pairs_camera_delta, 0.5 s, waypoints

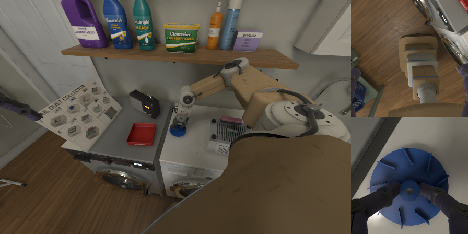R 17 70 769, -11 47 88, 94 -24 24, 19, tips 0 -18 145, 0 17 146. L -339 32 197, 0 72 70, 71 -49 51, 126, tips 0 75 146, 0 -74 147. Base. Head -45 44. Camera 646, 0 -72 -70

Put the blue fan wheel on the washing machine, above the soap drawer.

R: position x=-35 y=+92 z=-77 rotation rx=-0.5 ry=+0.1 rz=-0.1 grip=-15 thumb thumb_x=+0 thumb_y=+13 thumb_z=-5 index index_x=+0 index_y=-18 index_z=-7 | L: position x=+0 y=+0 z=+0 | base forward=+0 left=+0 turn_left=+0.0
